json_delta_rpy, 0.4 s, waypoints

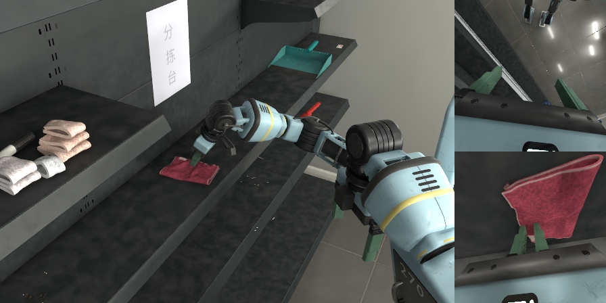R 509 -639 1138, 36 -28 -89, 64 77 1, 16. L 325 -21 1347, 0 0 -100, 0 100 0, 110. Camera 735 515 1949, -23 -80 -55, -96 27 1

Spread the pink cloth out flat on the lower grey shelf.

{"right": {"position": {"x": 0.2, "y": -0.2, "z": -1.7}, "rotation": {"roll": 0.1, "pitch": 0.1, "yaw": 0.0}}, "left": {"position": {"x": 0.4, "y": -0.2, "z": -0.2}}}
